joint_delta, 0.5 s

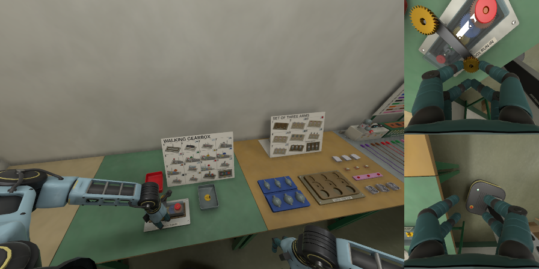R joints 52 76 -100 133 -132 65 49, 262 -255 128, -1 0 -100, -95 -32 1, 41, tips 19 -29 131, 19 28 131, -19 28 131, -19 -29 131. L joints 59 64 -106 119 -125 63 -47, 301 245 92, -5 2 -100, -40 -92 0, 21, tips 19 18 130, 19 -19 131, -19 -6 127, -19 4 126. Torso joints 830. Base. Camera 136 16 779, 74 15 -66, 20 -98 0

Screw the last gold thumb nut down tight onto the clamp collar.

R500500500500499500501501i500500500m500500500r500500500 L530502468499491495203485t499471485i502543470m500529478r500472478 B500500500
